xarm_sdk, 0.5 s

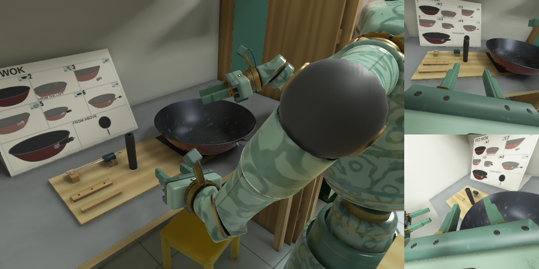R 458 186 212, 70 65 -30, 66 -75 -8, 52. L 390 417 124, 89 -40 -20, -43 -89 -12, 50. Base. Camera 24 830 537, 49 -71 -50, -82 -57 1
right.set_servo_cartesian([458.0, 186.4, 211.5, -165.6, -72.2, 27.5])
right.set_gripper_position(399)
left.set_servo_cartesian([389.9, 417.3, 123.9, -148.3, -76.6, -56.7])
left.set_gripper_position(384)
base.move(0.0, 0.0, 0.0)

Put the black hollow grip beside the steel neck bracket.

right.set_servo_cartesian([462.7, 176.8, 210.0, -184.0, -80.2, 38.5])
left.set_servo_cartesian([432.4, 448.8, 74.8, -144.6, -33.7, -73.2])
base.move(-0.2, 0.0, 0.0)
